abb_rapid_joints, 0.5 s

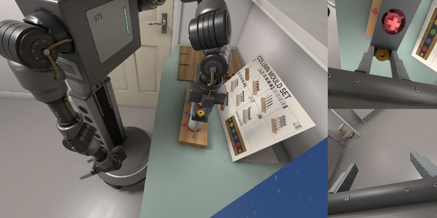R joints -2 6 -21 34 -68 -106 80, 16 -327 587, -71 -60 -37, -47 79 -39, 110. L joints 109 -14 -111 73 -71 24 106, 516 -75 1057, 0 0 -100, 95 32 0, 34. Torso joints 803. Base. Camera 541 -473 1487, -26 62 -74, 91 42 2
T_ROB_R: MoveAbsJ [-1.9,5.9,-21.4,34.0,-68.3,-106.4,80.4], vmax, fine, tool0;
T_ROB_R: g_MoveTo 110.0;
T_ROB_L: MoveAbsJ [108.5,-14.0,-110.6,73.0,-71.0,24.2,106.4], vmax, fine, tool0;
T_ROB_L: g_MoveTo 34.1;
Set_torso [802.9];
Set_base [0.0,0.0,0.0];

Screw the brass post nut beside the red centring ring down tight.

T_ROB_R: MoveAbsJ [-1.9,6.0,-21.8,33.9,-68.0,-106.1,80.2], vmax, fine, tool0;
T_ROB_L: MoveAbsJ [107.1,-13.9,-108.3,71.5,-74.0,23.0,144.0], vmax, fine, tool0;
T_ROB_L: g_MoveTo 22.1;
Set_base [-0.2,0.0,0.0];
